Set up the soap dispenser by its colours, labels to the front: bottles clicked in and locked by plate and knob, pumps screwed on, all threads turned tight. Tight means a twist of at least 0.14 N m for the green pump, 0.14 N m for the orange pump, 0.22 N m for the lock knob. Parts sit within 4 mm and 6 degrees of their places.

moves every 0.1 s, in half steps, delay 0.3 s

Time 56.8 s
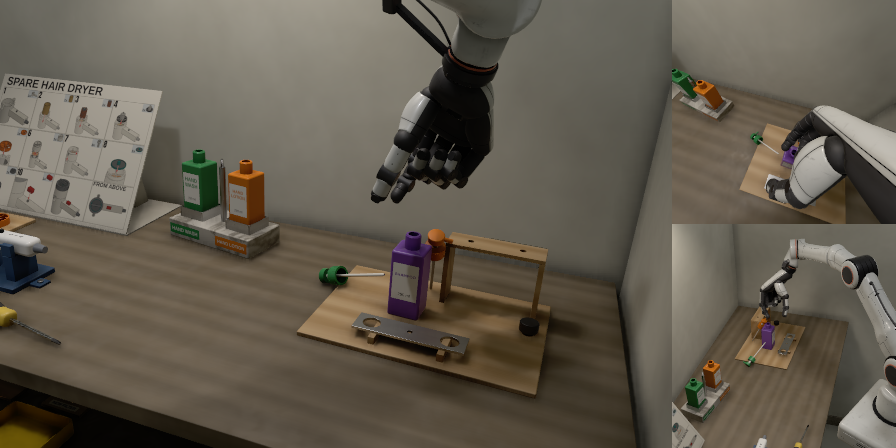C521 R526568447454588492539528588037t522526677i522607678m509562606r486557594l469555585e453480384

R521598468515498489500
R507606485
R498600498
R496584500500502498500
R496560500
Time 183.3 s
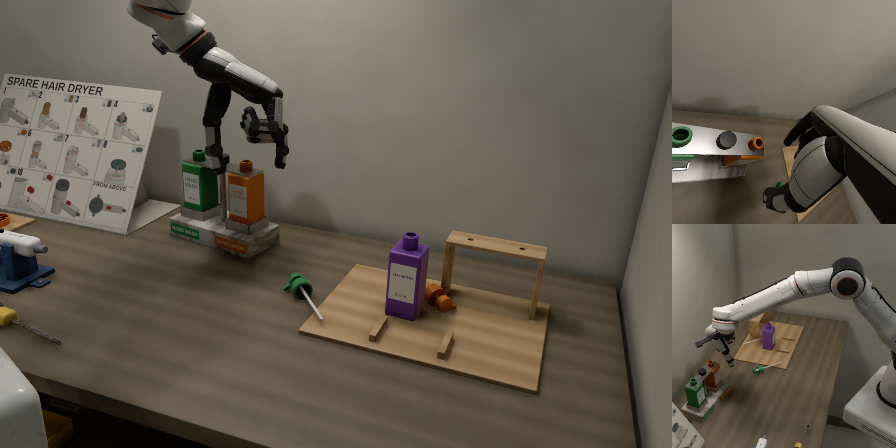C521 R469575502509597479589501545054t521515677i521620678m509562606r486557594l469555584e417466404

R558546428479508488500t500508500i500495500
R552558433481508490500t500502500i500496500
R543568444483506492500t500503500
R527576463489504493500i500496500m500500499r500500499
R511574485496500496500t500502500i500499500m500501500r500500501
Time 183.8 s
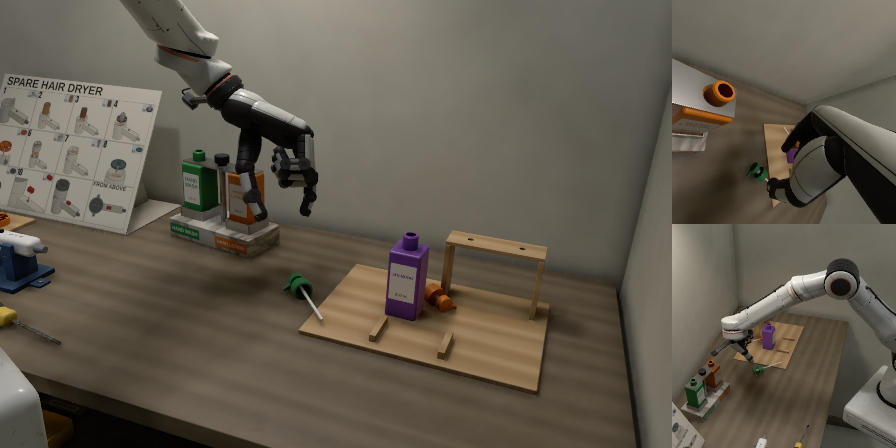C521 R485588481516590459592501538033t521529677i521604678m509562606r486557594l469555584e422469406

R501558494t500503500i500497500r500500499
R501536494t500501500i500501500r500500501
R499514494
Rt500499500i500501500
R500498498m500499500
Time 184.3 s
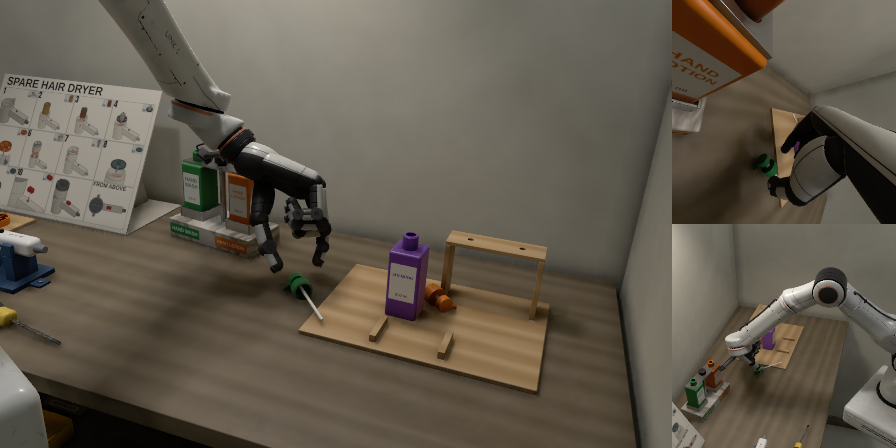C521 R490606474518586453593501536029t521532677i521601678m509562605r486557593l469555584e427478414

hold
hold
hold
R501502494
R503510492
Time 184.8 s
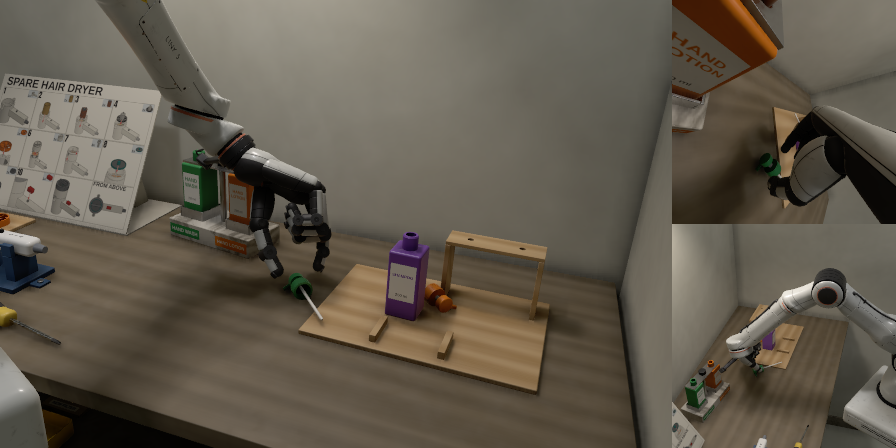C521 R490607474518586453593501537030t521531677i522602678m509562606r486557594l469555584e427479414

R505518488
R505522484
R505520484500500498500
R505516488
R501510492
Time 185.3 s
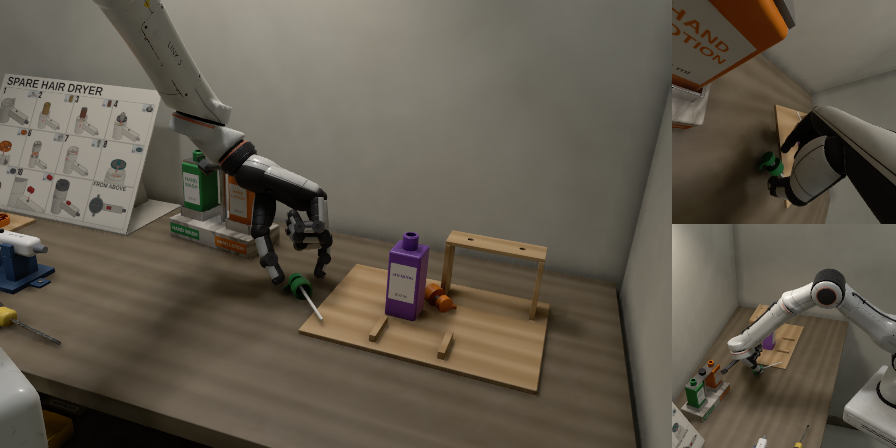C521 R491611472518586453593501537030t521531677i522602678m509561606r486557594l469555584e427480415

hold
hold
hold
hold
hold
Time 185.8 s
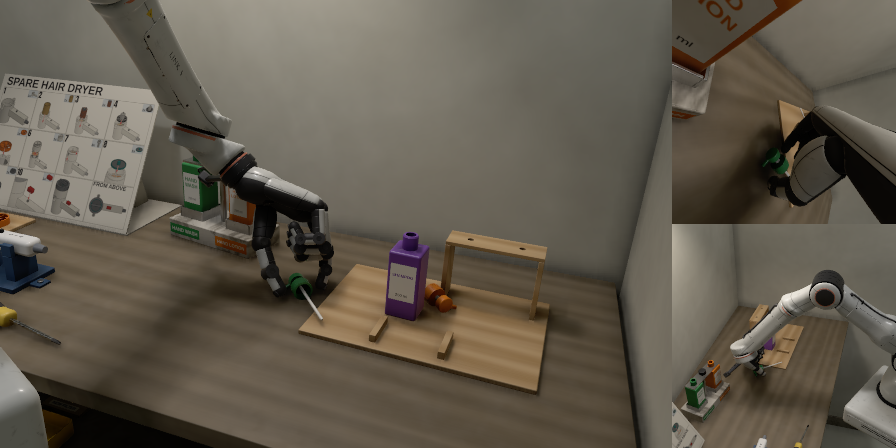C521 R492614470519586453593500537030t521531677i522602678m509561606r486557594l469555584e428481416

R502496500
hold
hold
hold
Rt500505500i500495500
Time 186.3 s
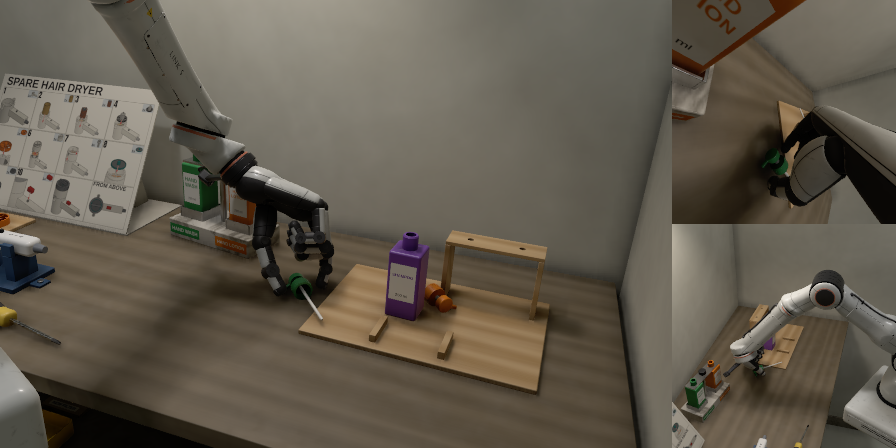C521 R492614471519586453593500537030t521531677i522602678m509561606r486557594l469555584e428481416

hold
Rt500505500i500495500
Rt500505500i499495500
Rt500504500i499495500
Rt500504500i500495500
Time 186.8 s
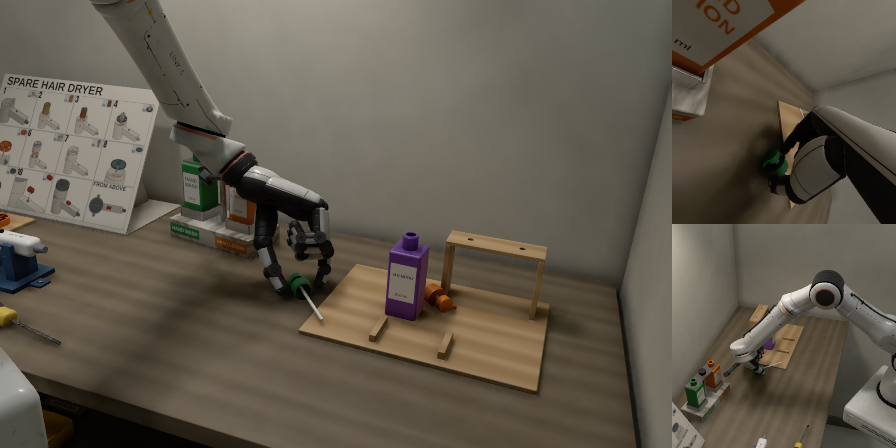C521 R492614471519586453593500537023t521535677i522598678m509561605r486557594l469555584e428481416

Rt500504500i500494500
Rt500505500i501494500
Rt500505500i501494500
Rt500502499i500496499r500500499
Rt501506498i501493498m500501497r500500497l501500498
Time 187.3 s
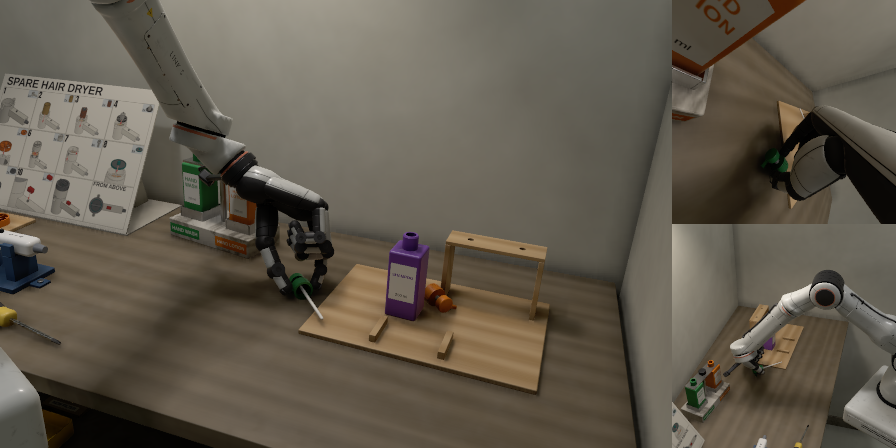C521 R492614471519586453593500537014t521541677i521591678m509561605r486557594l469555584e428481416

Rt501510497i501490497m500499495r500500496l501501496
Rm500500495r500500496
Rt501511497i501490497m500500495r500500496l501501496
Rm500500495r500500496l501501497
Rm500500496r500501496l501501497
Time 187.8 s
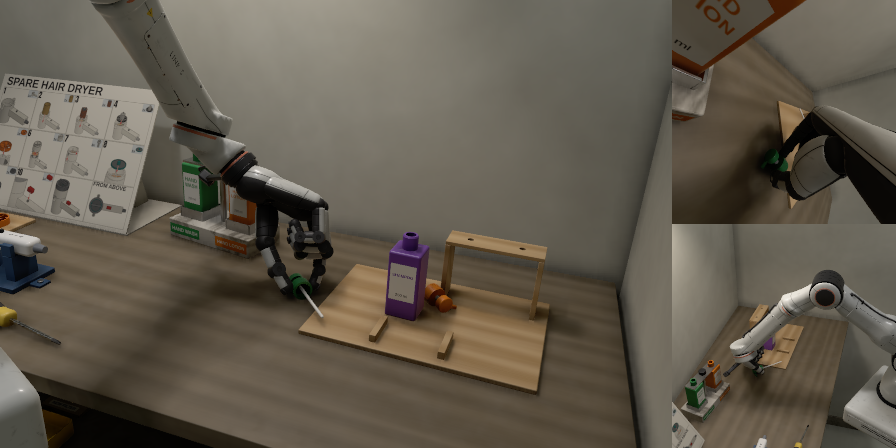C521 R492614471519586453593500537012t521542677i522589678m509561602r486557591l470556581e428481416

Rm500500496r500501496l500501497
Rm500500496r500501496l500501497
Rm500500496r499501496l500501497
Rm500500496r499501496l500501497
hold
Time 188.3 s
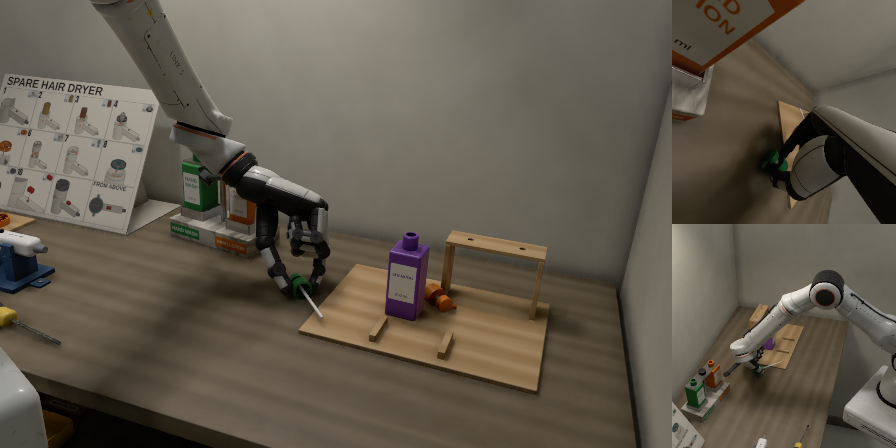C521 R492614471519586453593500537012t521542676i522589678m510562595r486558585l470558576e428481416

Rm500502498r500502498
hold
hold
R498490498502500502500
R494474497502498504500
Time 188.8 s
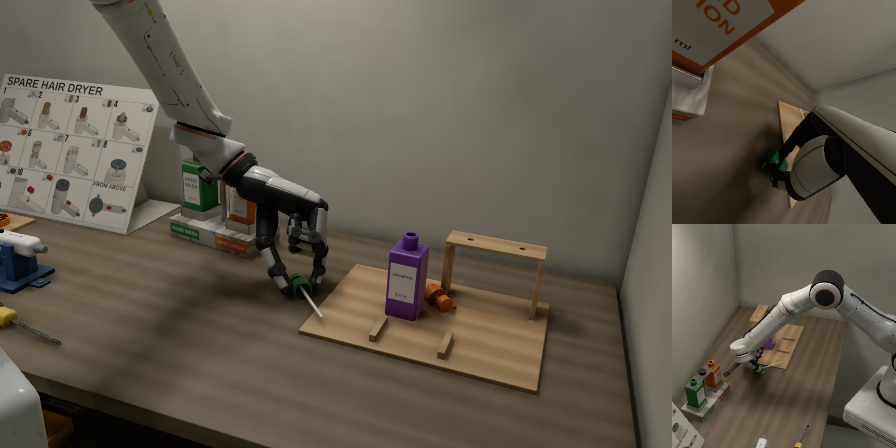C521 R492614471519586453593500537012t521543676i522589678m510563590r486560580l469559573e428481416

R478456496509492513500
R454444498518484526500
R440434499523476534500
R434430504528474540500
R437432512528476542500
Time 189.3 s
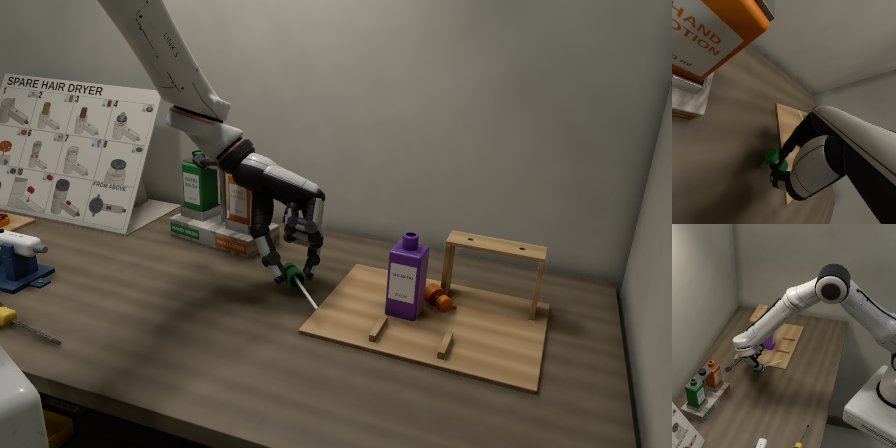C521 R488608471514590458591505541012t521543676i522589678m510564589r486560580l469559573e427476411

R451440517523478536500
R462448520521482530500
R466454519521484528500
R466456523519484528500
R470456527519484528500
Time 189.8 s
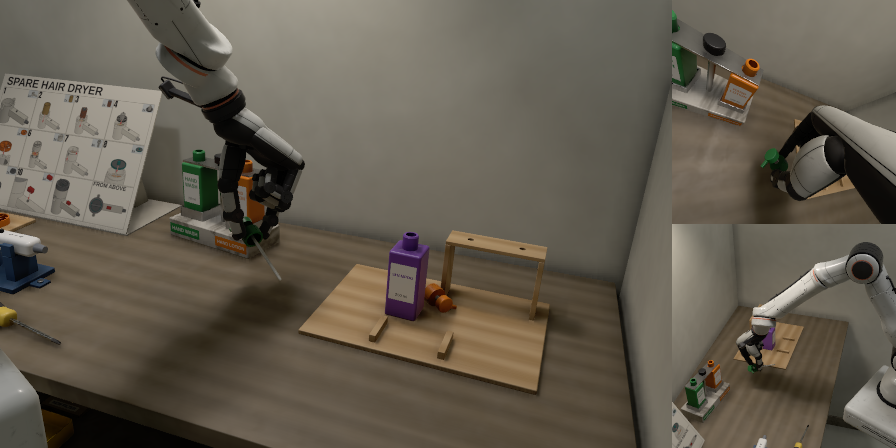C521 R471591475491597479575520563012t521543676i522589678m510564589r486560580l469559573e424457390

R471456531519484528500
R471454535521482528500
R468450543523480532500
R467446551523478534500
R464442564526476538500
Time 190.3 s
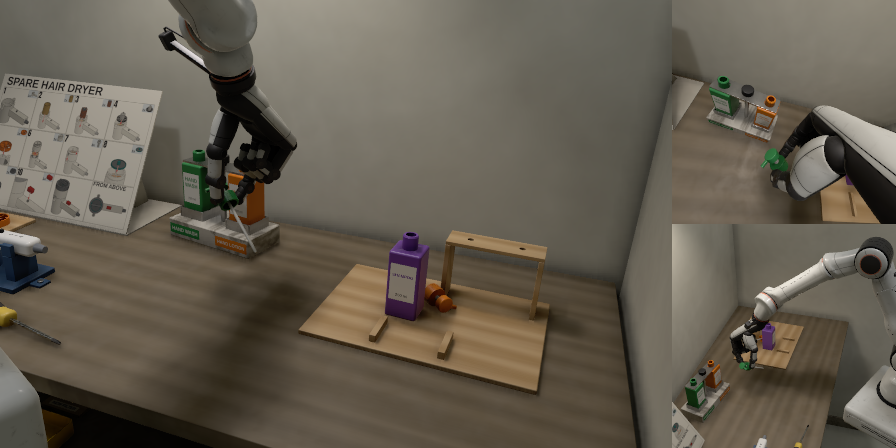C521 R461580483469595492558525577012t521543676i522589678m510564589r486560580l469559573e425454383

R465438574530476541500
R469438579530476541500
R472440585530476539500
R474444589528478540500
R478448590526480538500
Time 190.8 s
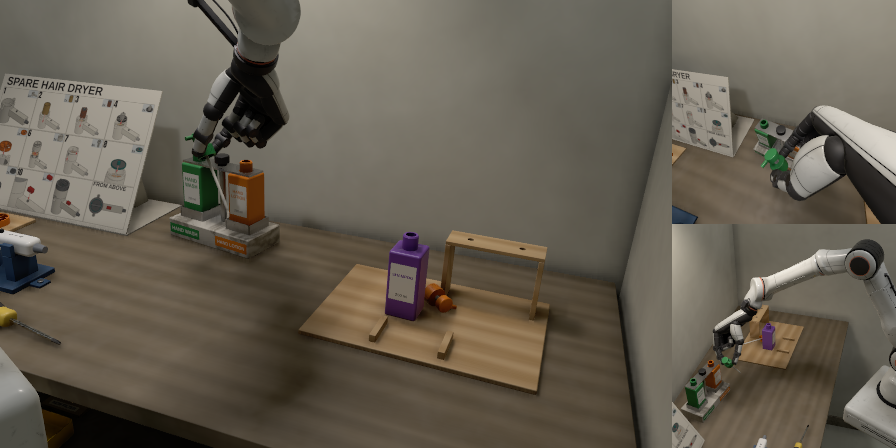C521 R450565501441581502532521592012t521543676i522589678m510564589r486560580l469559573e431458388

R482452586523480534500
R483460576521484530500
R487474555516490523500
R493490533511494515500
R497496514
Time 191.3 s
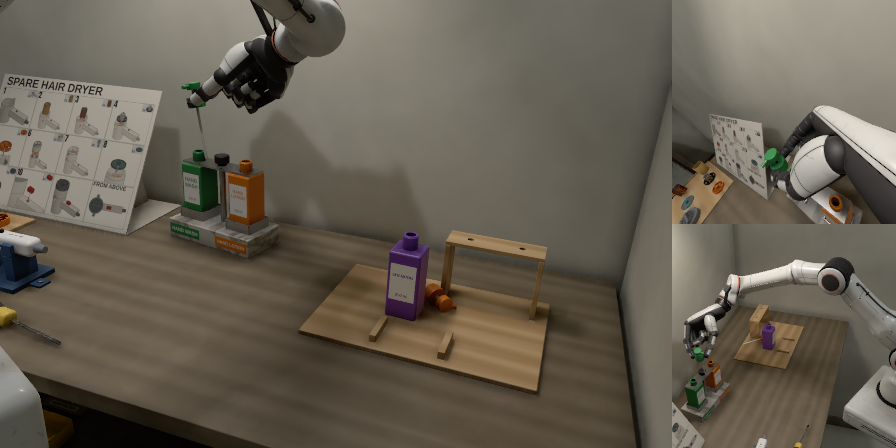C521 R442550526419558502506506600012t521543676i522589678m510564589r486560580l469559573e443478406

R498498502503502506500
hold
hold
hold
R502500496500504502500
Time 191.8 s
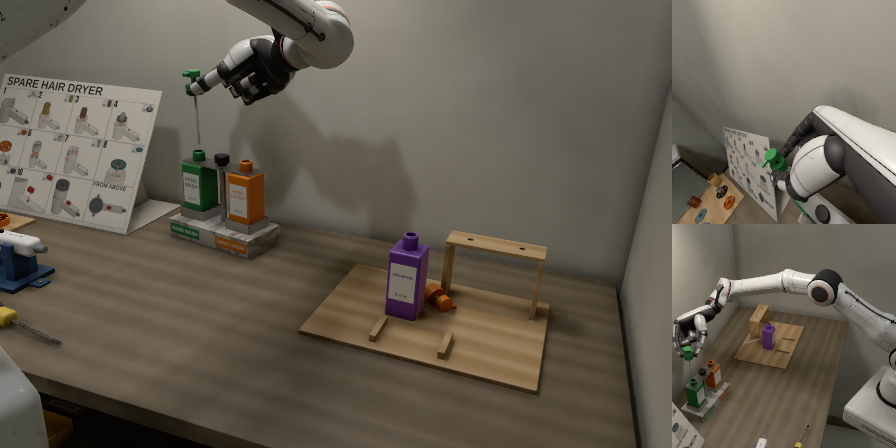C521 R440547532413550501502500600012t521543676i522589678m510564589r486560580l469559573e446490413

R501502494502508504500
R503502494502508504500
R502500496500506504500
R500502496500504502500
R500504496
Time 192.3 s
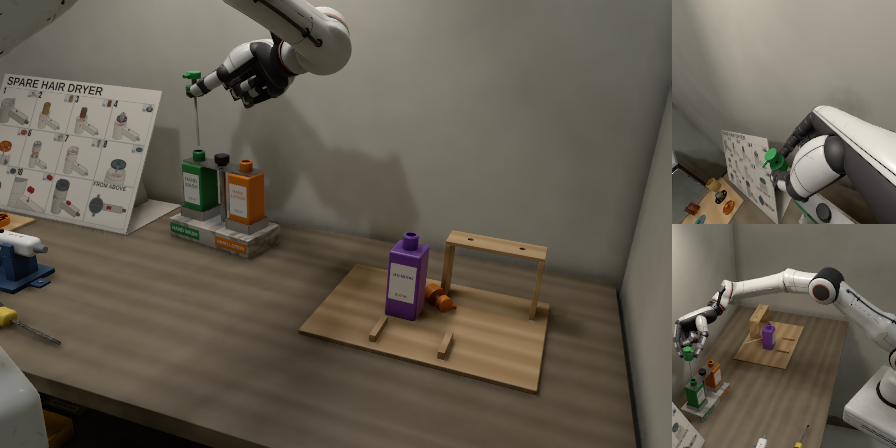C521 R441548532412548505506499600012t521543676i522589678m510564589r486560580l469559573e446488412

R500508498
R500514498
R500518496
R500516496
R500508496
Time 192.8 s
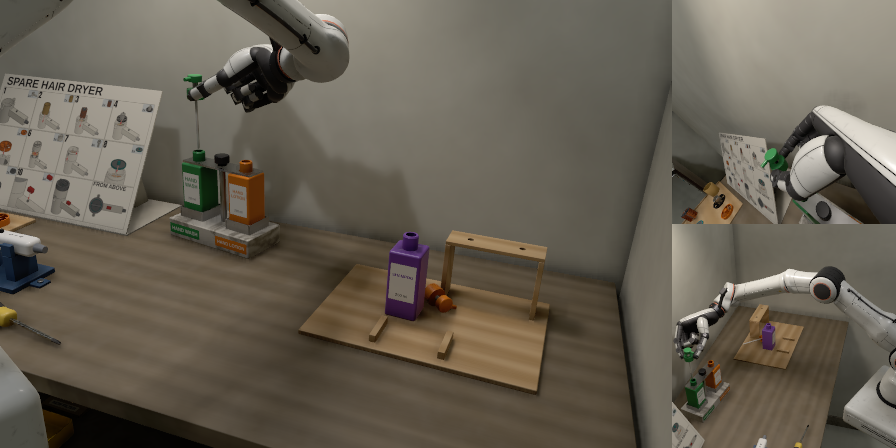C521 R441550532412547508508499600012t521543676i522589678m510564589r486560580l469559573e446487411

R500500496
hold
hold
R502508498
R502520498
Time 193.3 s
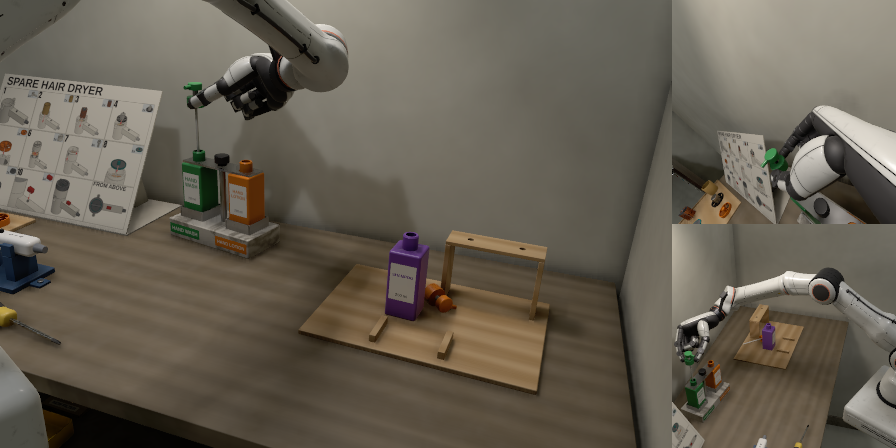C521 R441553532412547508508499600012t521543676i522589678m510564589r486560580l469559573e446488412

R500540498
R500556498
R500564496
R500560496500500500500
R500546496
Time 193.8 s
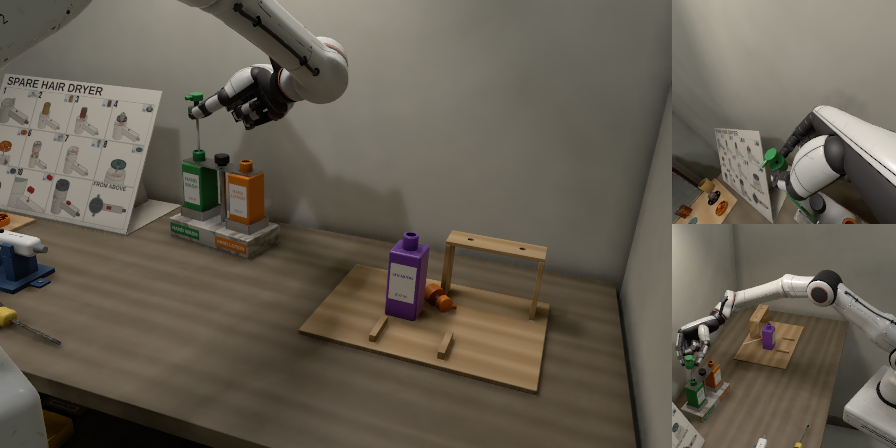C521 R441560532412547507508500600012t521543676i522589678m510564589r486560580l469559573e447491413

R500532498
R500522498
R500518496
R500514496
R502512498
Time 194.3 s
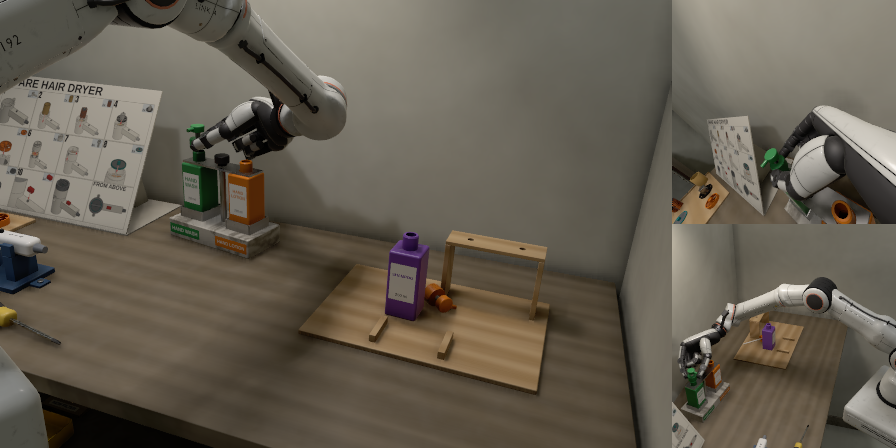C521 R441574532412547507508500600012t521543676i522589678m510564589r486560580l469559573e449499416

R502506498
hold
hold
R500498498t501505499i501495499
R500496498t499500500i500500501
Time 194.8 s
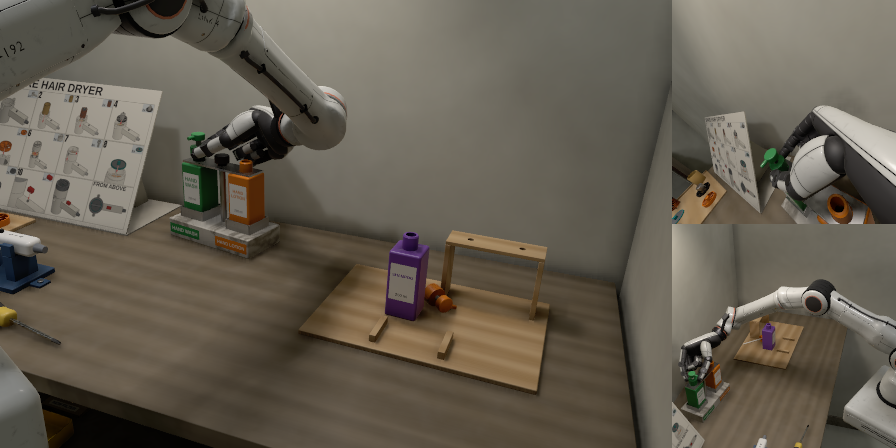C521 R441577532412547507508500600013t522542676i522589678m510564589r486560580l469559573e450501417

Rt500499500i500501500
R500496496t500499500i500501500
R504494496t500498500i500502499
R512490497t500498500i500503500
R526482496t500492500i500509500m500498504r500500504l500499502
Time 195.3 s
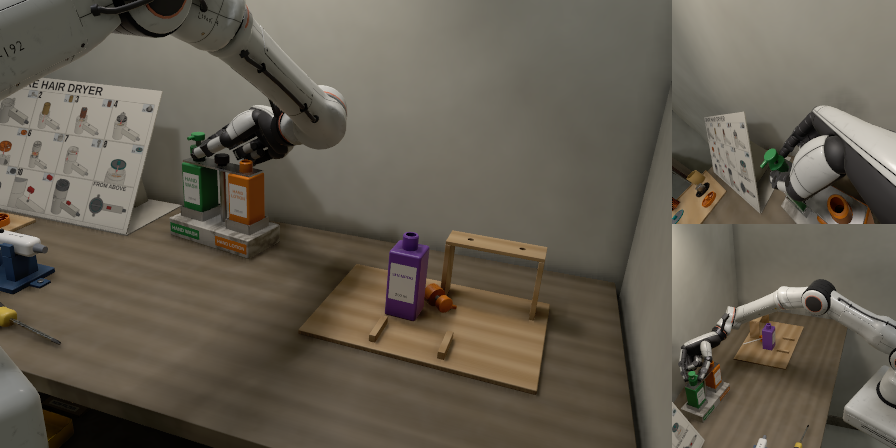C521 R441577532412547507508500600015t522540677i522590678m510564589r486560580l469559573e450501417

R539476492t500492500i500510500m500497506r500498505l501497508
R545472492m499498511r500496506l500499506
R544474494m499500509r500498507l500499503
R532480495m499501508r500499506l500500502
R520488494m500500503r500501505l500500502
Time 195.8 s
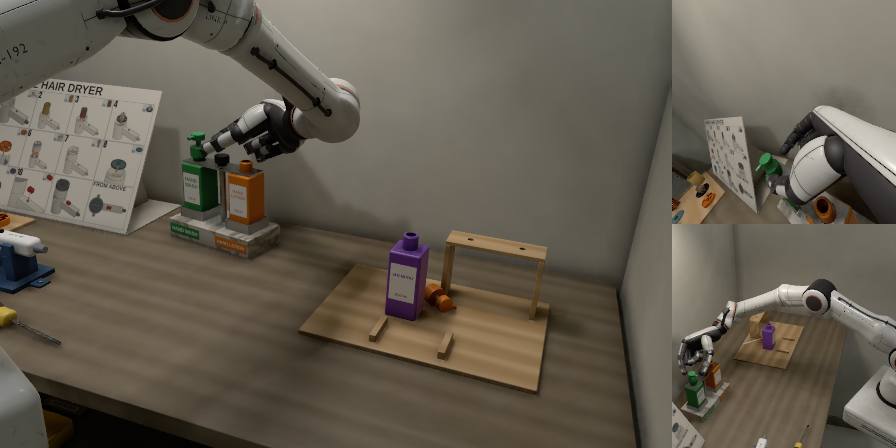C521 R448573532412547507508500600027t522532677i522600678m510561595r486559584l469557578e452502416

Rm500500503r500500503l501500502
Rr500500503l501500502
Rl500500502
Rm500501501l500500502
Rl500499502
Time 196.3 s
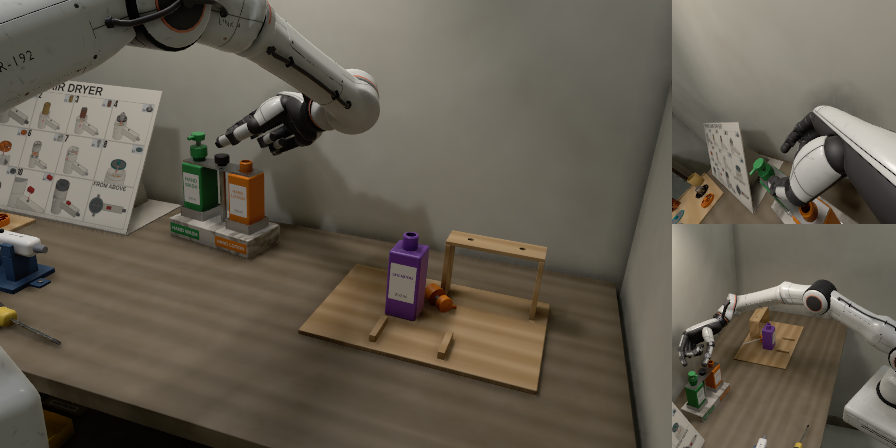C521 R454570531412547507508500600029t522531677i522602678m509561604r486557592l469557581e455504415

R495494490501496494500l501499501
R488492483505492486500l501499501
R480488476506488479500
R475490470506486475500
R480490474504488480500
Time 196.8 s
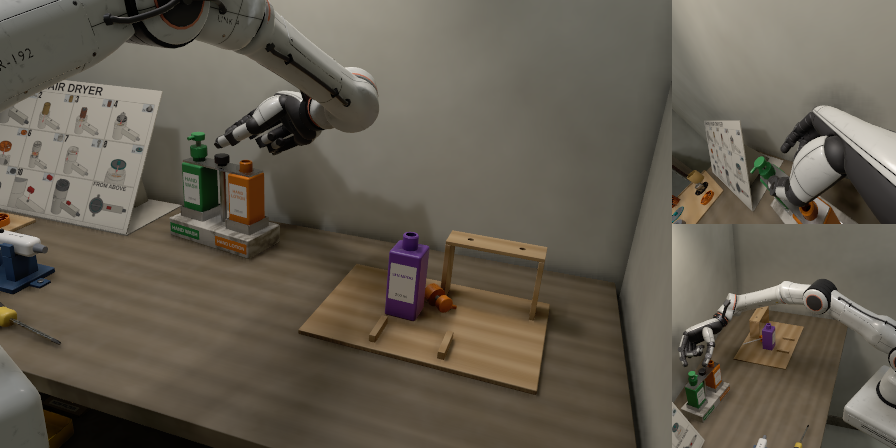C521 R453570530414550506506499600030t522531677i522602678m509562606r486557594l470556584e454503415

R486492481503490486500
R493496489501494492500
hold
hold
hold
